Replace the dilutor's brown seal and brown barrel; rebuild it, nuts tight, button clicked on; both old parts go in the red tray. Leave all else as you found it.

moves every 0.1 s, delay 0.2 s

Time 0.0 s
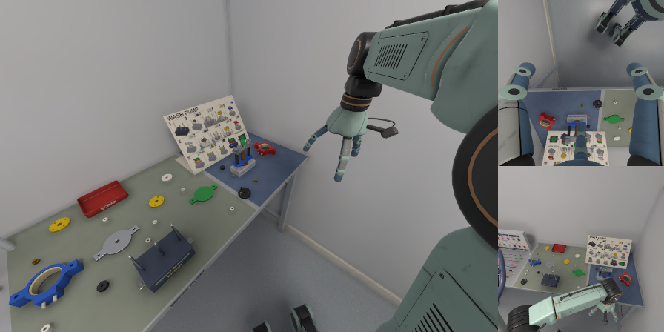C540 R561571343500600501405500468142t500418647i571541647m429541647e547511257

hold
R500498500
R500492500e500493499
R500485500e501485499
R500480500e501480499
R500475500e501479500
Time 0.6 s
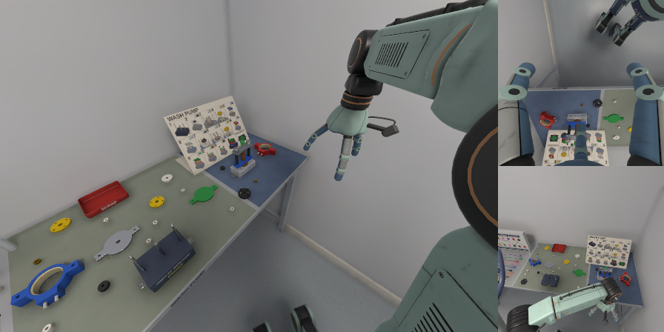C540 R561570344500600501405500468142t500418647i571541647m429541647e547511258

R500473501e501479500
R500477501e501480500
R500480500e501480500
R500481500e500480499
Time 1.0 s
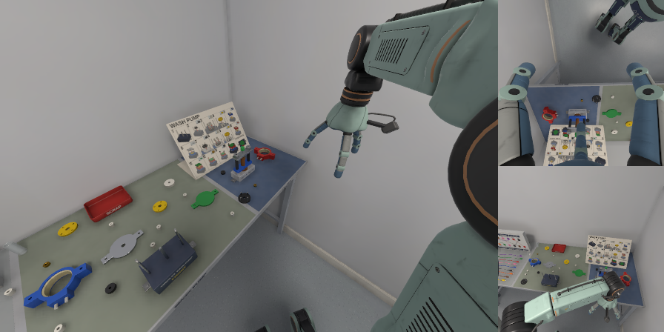C540 R561568345500600501405500468142t500418647i571541647m429541647e547511259

R500478500e500479500
R500479501e500478500
R500479501e500477499
R500479500e500476499
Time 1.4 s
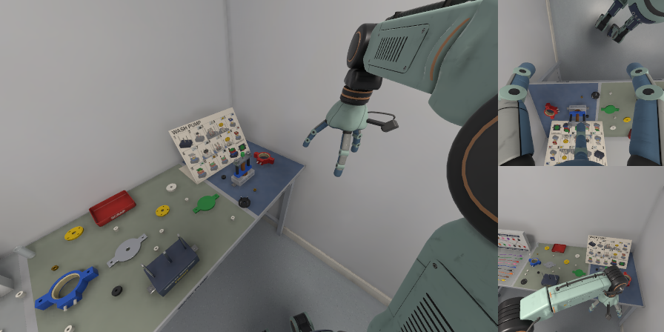C540 R561568345500600501405500468142t500418647i571541647m429541647e547510259

R500480500e500476499
R500485500e501476499
R500492500e500481499
R500498500
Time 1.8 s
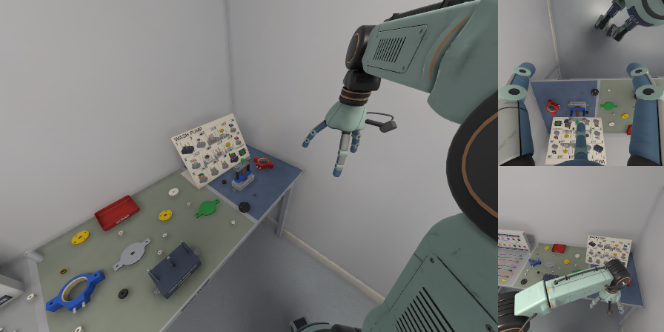C540 R561570345500600501405500468142t500418647i571541647m429541647e547510260

R500501499
hold
hold
hold
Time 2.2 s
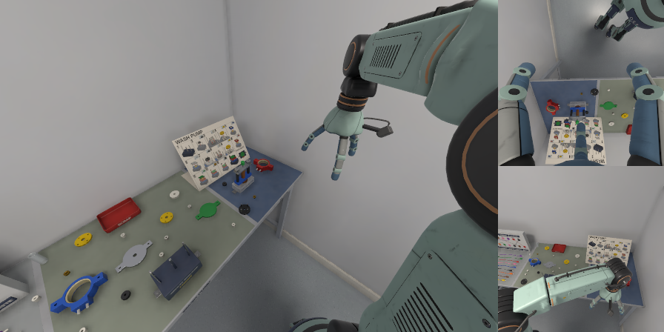C540 R561572345500600501405500468142t500418647i571541647m429541647e547510260

hold
B501503502
B502506505
B504510508
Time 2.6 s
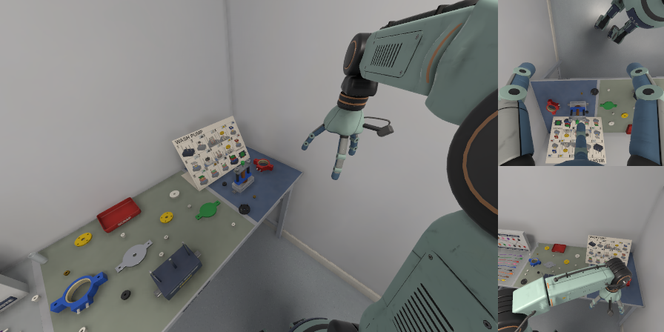C540 R561572345500600501405500468142t500418647i571541647m429541647e547510259

B505513511
B506517514
B508520517
B509523519
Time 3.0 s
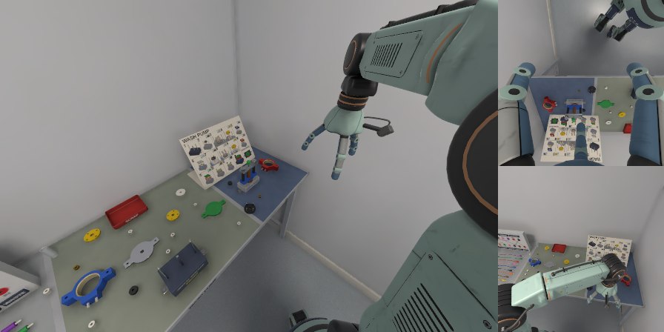C540 R561572345500600501405500468142t500418647i571541647m429541647e548510259

B509526521
B510529523
B511531526
B512533527
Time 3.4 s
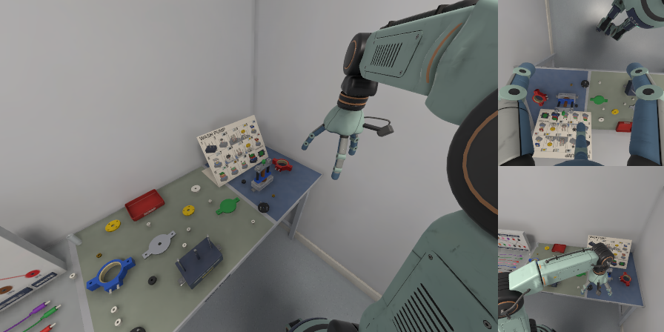C540 R561572345500600500405500468142t500418647i571541647m429541647e549510259

B513535528
B513536530
B513537531
B513538532
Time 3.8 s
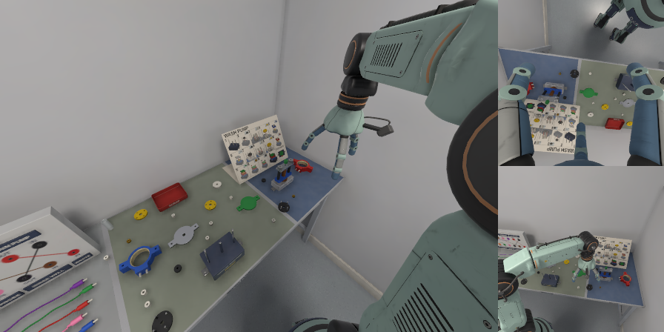C540 R561572345500600501405500468142t500418647i571541647m429541647e550510259

B513539531
B514539532
B514539532
B514539532
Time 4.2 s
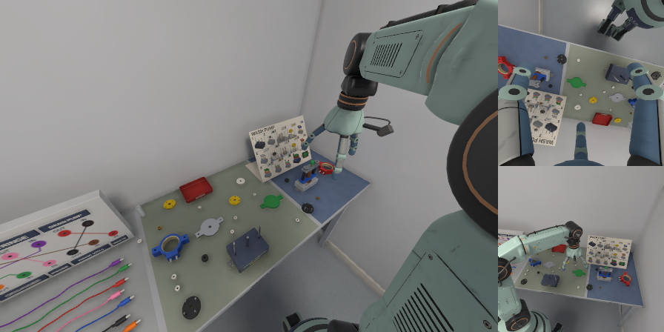C540 R561572345500600501405500468142t500418647i571541647m429541647e547510260

B514538531
B513536530
B512536529
B512534528
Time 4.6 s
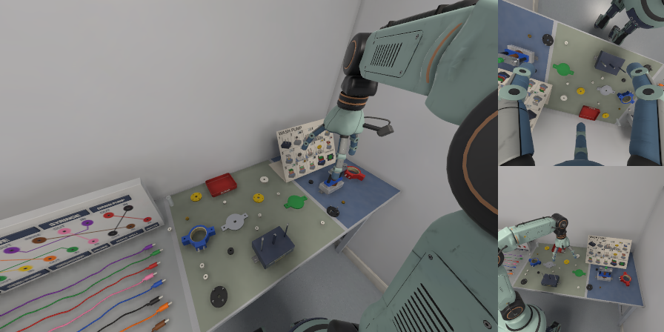C540 R561572345500600501405500468142t500418647i571541647m429541647e548510259

B511531526
B510529524
B510527522
B509524519
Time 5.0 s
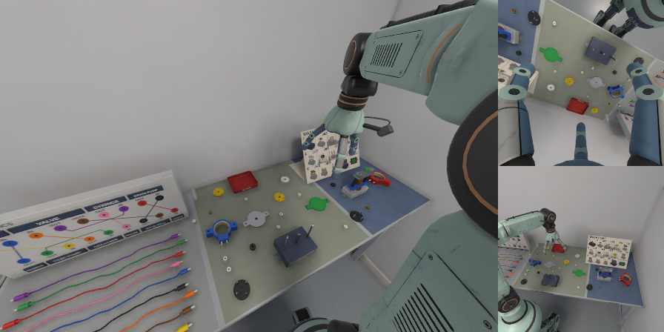C540 R561572345500600501405500468142t500418647i571541647m429541647e548510259

B508521517
B506517515
B505513512
B504511509
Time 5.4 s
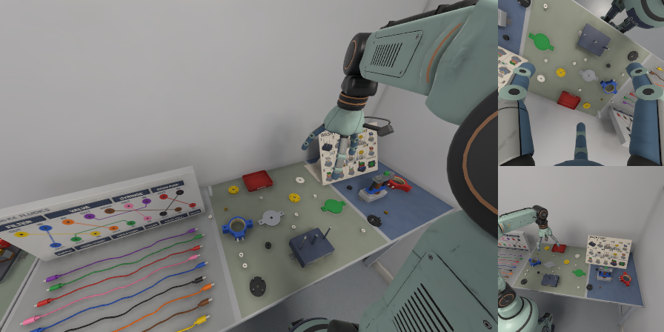C540 R561571345500600501405500468142t500418647i571541647m429541647e548510259

B503508506
hold
hold
hold
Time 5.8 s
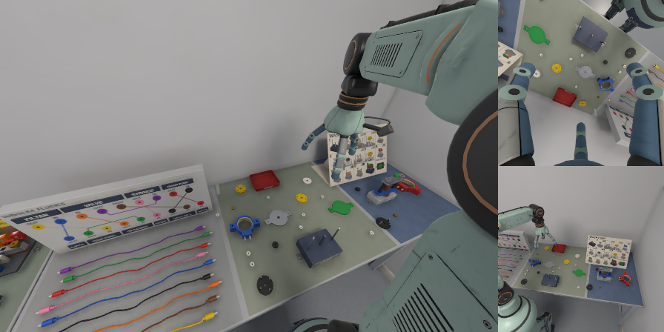C540 R561571345500600501405500468142t500418647i571541647m429541647e548510259

hold
hold
hold
hold
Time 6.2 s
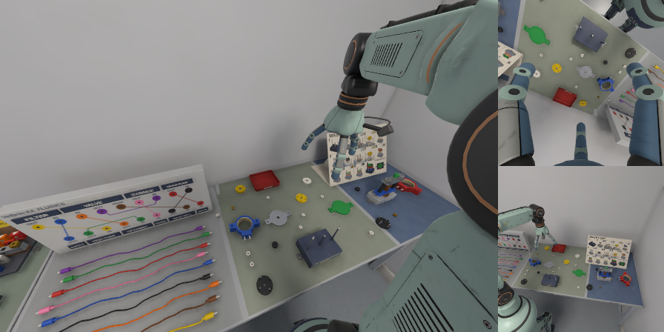C540 R561572345500600501405500468142t500418647i571541647m429541647e547510260

R499500501t500501500i499500500m501500500
R490503505500499500500t500512500i490494500m510494500
R479506510500498501500
R468514515500496501500t500511499i491495499m509495499
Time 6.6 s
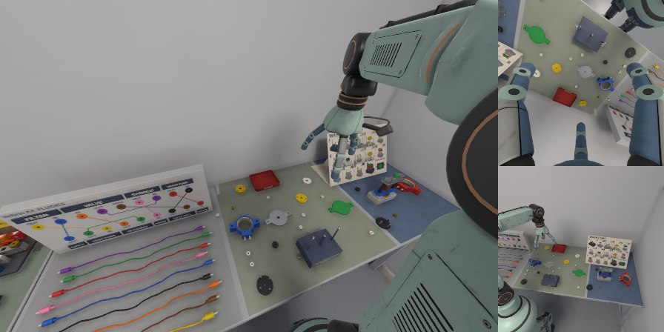C540 R560572346500600501405500468142t500419647i570541647m430541647e547510260

R462521519501495501500t500507499i491495499m509495499
R459526520501495502500t500506500i490495500m510495500
R458527520501495502500t500505500i490494500m510494500
R458528520501495502500t500506500i489494500m511494500
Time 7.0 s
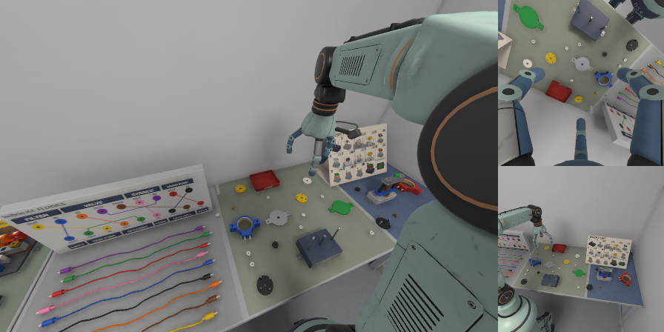C540 R543580354498600501408499461113t500434646i555532646m445532646e546512267

R458529520501495502500t500507500i490494500m510494500
R459529520501495502500t500508500i490494500m510494500
R459529520501495502500t500508500i490494500m510494500
R460530520501494502500t500508500i490494500m510494500
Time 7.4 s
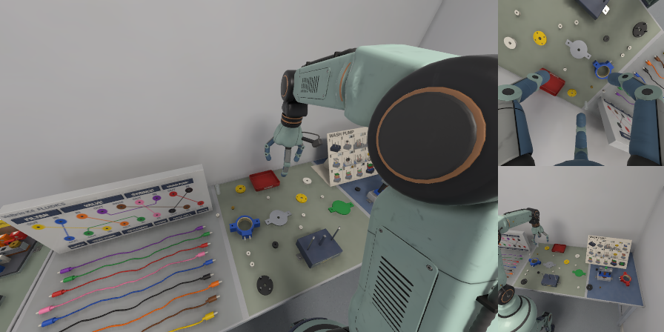C540 R527591361497600501411497455093t500441646i545526647m455526647e544514275

R460530520501494502500t500509500i490494500m510494500
R459531520501495502500t500509500i490494500m510494500
R460531519501495503500t500512500i496497500m504497500
R460531519502495503500t500512500i496497500m504497500
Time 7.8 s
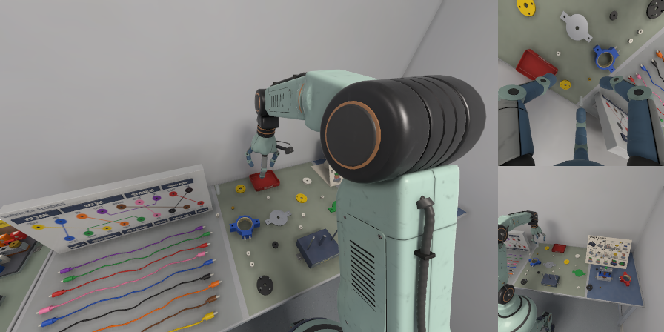C540 R510604370495600501415496448068t500451647i533519647m467519647e537520286

R461530520502495502500t500512500i497499500m503499500
R461532520501495502500t500503499i493496498m507496498
R461533519501495502500t500513496i479488492m521488492
R461533519502495502500t500504499i495497499m505497499
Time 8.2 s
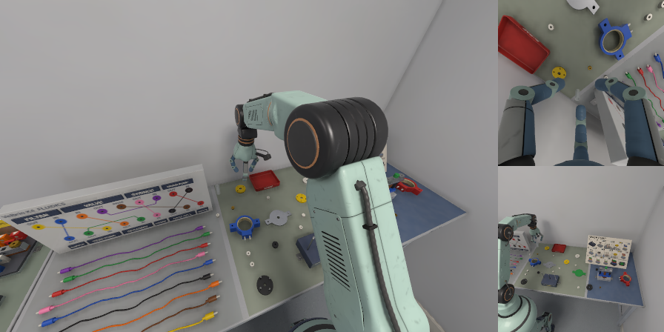C540 R490619379491600502420494441049t500466646i527516646m473516646e527532301

R462532519502495502500t500514497i488493495m512493495
R462534519501495502500t500497502i511507504m489507504
R463535518501495502500t500496502
R465536517502495502500
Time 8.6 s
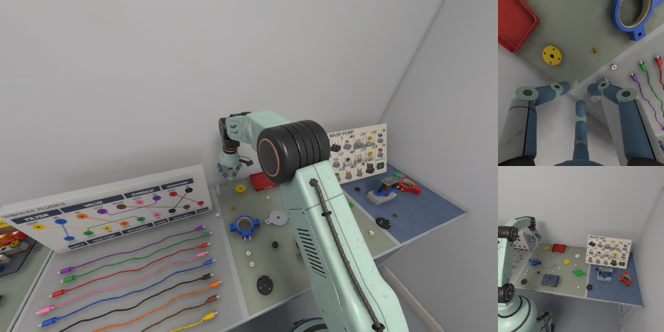C540 R473633387489599502425493435025t500475644i516509643m484509643e517547311

R468535516502495502500
R477529512502496502500
R488521508501498501500
R495511503i501500500m499500500
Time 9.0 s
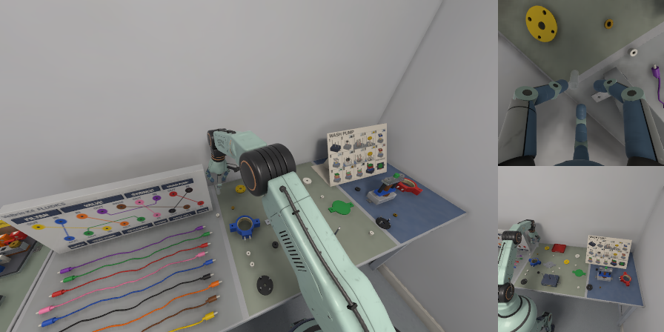C540 R460648393487599503430493429046t500469646i526516646m474516646e509564318

hold
R500500500
hold
hold
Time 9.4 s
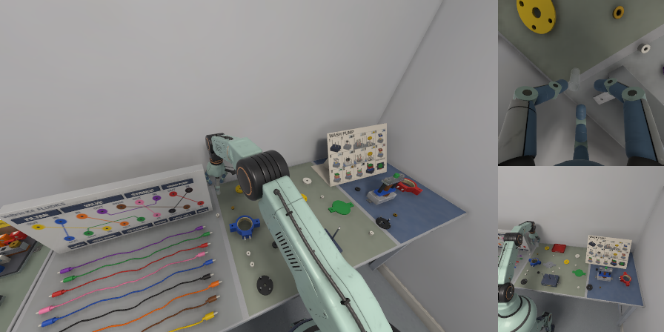C540 R458651394487599503430493429047t500469646i527516646m473516646e508566319

hold
R500504506t500505500i496498500m504498500
R500510511
R500516508i496498500m504498500
R500519503t500505500i496498500m504498500
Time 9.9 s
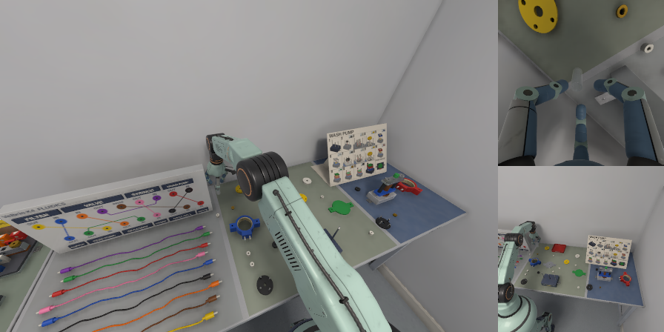C540 R458653396487599503430493429041t500472646i525515646m475515646e508571321

R500521500t500505500i496498500m504498500
R500521500i496498500m504498500
R500520500t500505500i496497500m504497500
R501517500t500505500i496497500m504497500
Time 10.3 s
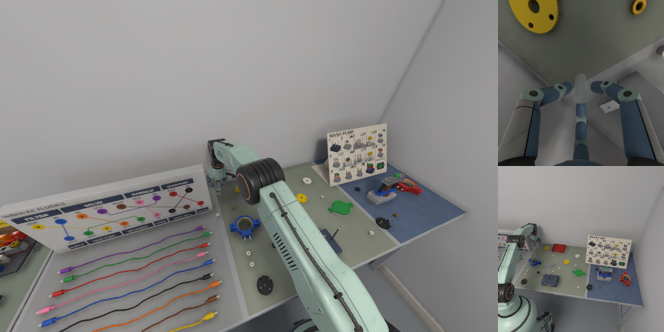C540 R458661397487599503430493429031t500478646i521512646m479512646e507576322

R500509500i496497500m504497500
R500503500t500505500i496498500m504498500
Rt500505500i496498500m504498500
Rt500505500i496498500m504498500
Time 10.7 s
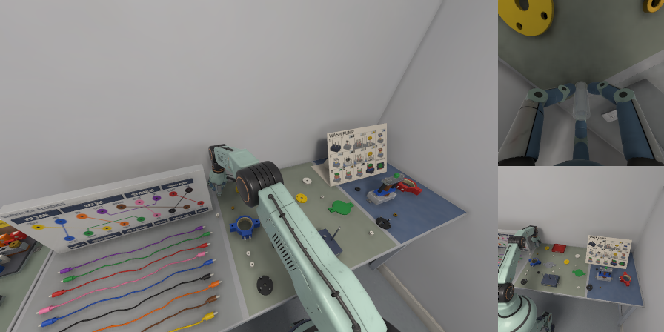C540 R458666397487599503430493429021t500483646i516509647m483509647e507578323

Rt500501499i499499499m501499499
Rt500504498i494496497m506496497
Rt500508495i489493493m512493493
Rt500511494i486492492m514491492
Ri487493493
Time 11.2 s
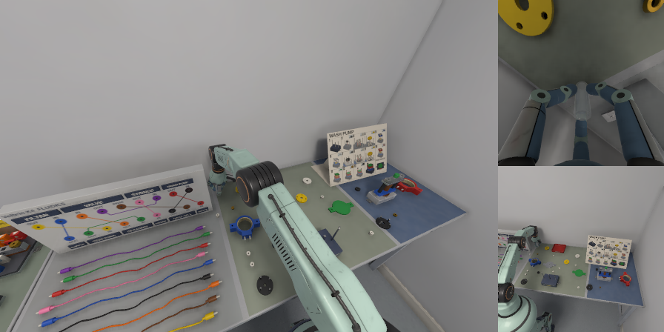C540 R458666397487599503430493429018t500485647i515508646m485509647e507578323

Rt500510495m513492493
R501498500
R503487499500502500500t500509496
R508475498499506500500
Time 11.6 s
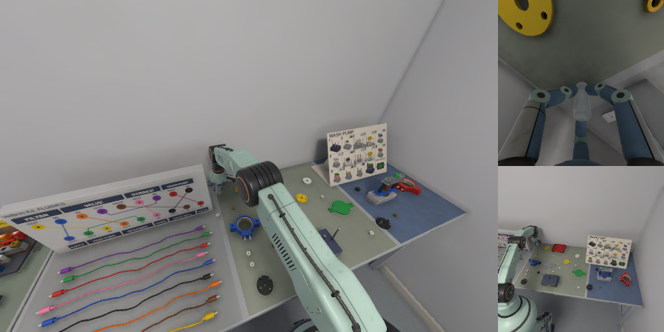C540 R458666397487599503430493429016t500486646i514508646m485509646e507578323

R520466496499511500500
R532465493498515499500
R540467491497516499500
R543472491497516499500
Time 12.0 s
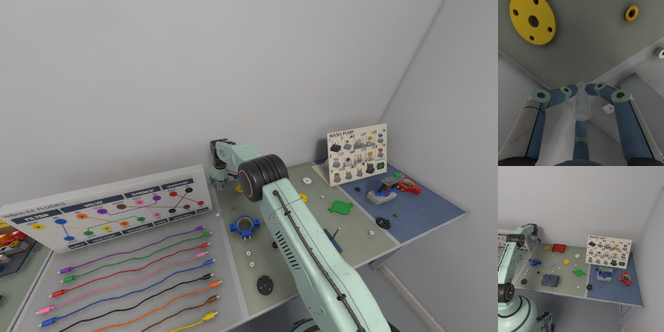C540 R465655396487599504422492438016t500485646i514508646m485509646e512563320

R546474490497517499500
R547476489497517499500
R547478490498516499500
R548480490498517499500
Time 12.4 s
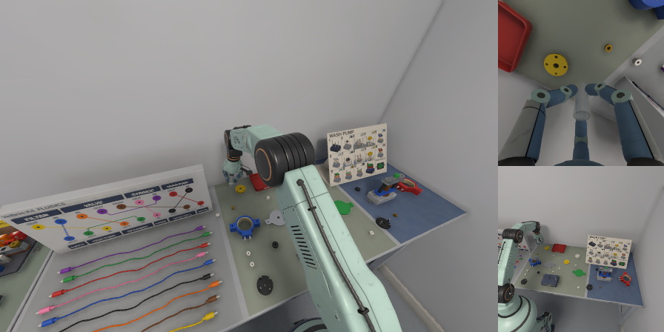C540 R481644392489599503410491457016t500485646i514508646m485509646e520551316

R549481489497517499500
R550482489497516499500
R550483489498516498500
R549483490498517498500
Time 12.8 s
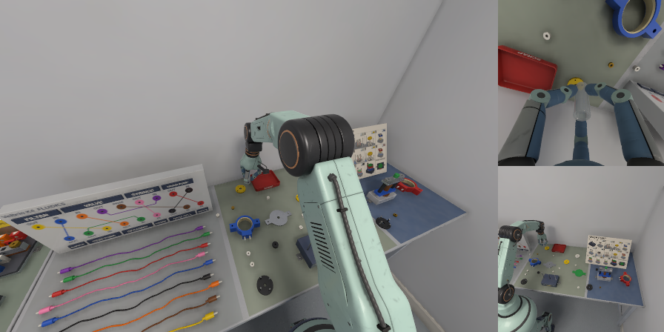C540 R505634387490599503402491484016t500485646i514508646m485509646e533536308

R549484490498517499500
R550485489498517499500
R550486489498516499500i487495494
R550486489498516499500
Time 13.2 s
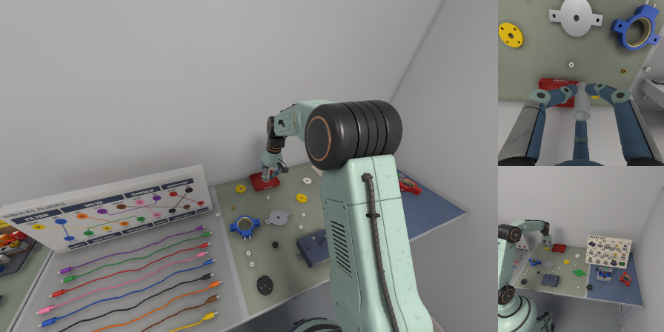C540 R527627383492600503401492510016t500485646i514508646m485509646e542529301

R550487489498517498500
R551487489498517498500
R550488490498516499500
R551489489498517499500
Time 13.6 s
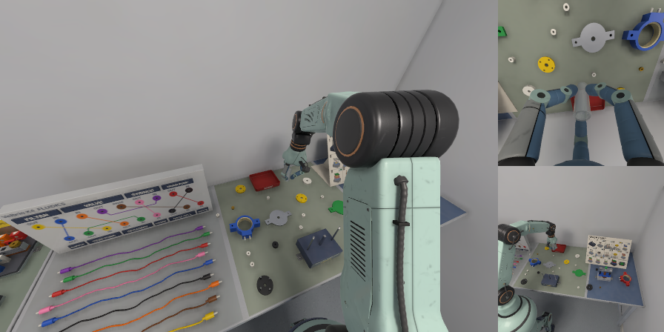C540 R546622378493600502405493532016t500486646i514508646m485508646e548526297

R550490489499517498500
R551490489499517498500
R550491489499516499500
R552491489499516499500
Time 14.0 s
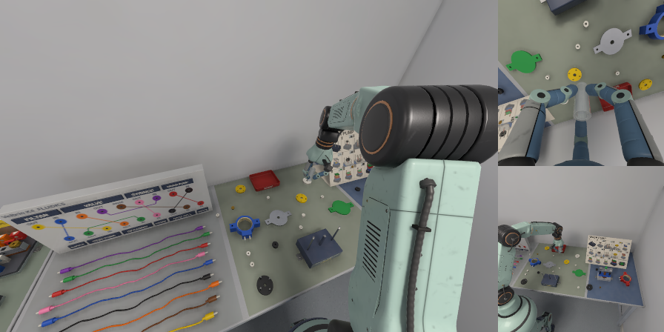C540 R569617374495600502416495555016t500486646i514508646m485508646e555523293

R552493489499517498500
R552494489499517498500
R551496489499516498500
R552498489499516498500
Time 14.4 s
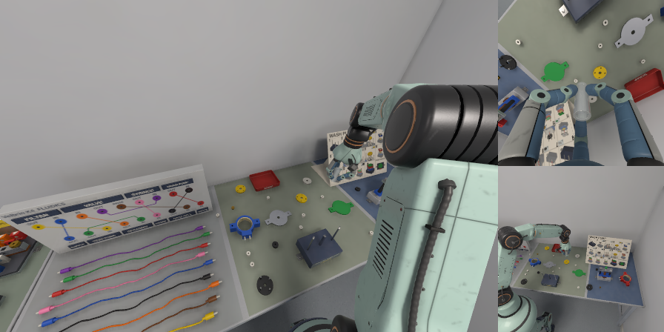C540 R594613368497600501435497576016t500486646i514508646m485508646e564523292

R550502489499516499500
R546506490499515499500
R533510493499512498500
R519513496500509498500
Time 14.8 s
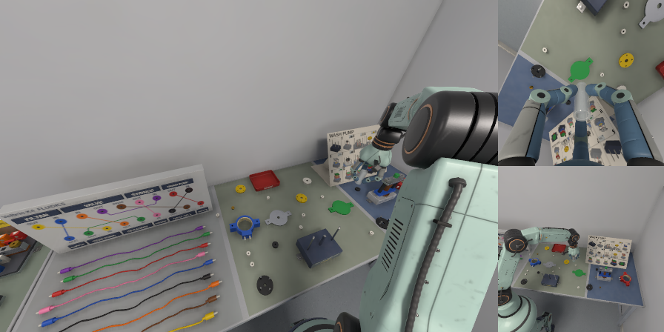C540 R614612364498600501453499588016t500486646i514508646m485508646e571526293

R508509498
Ri488493494
R500500500
hold
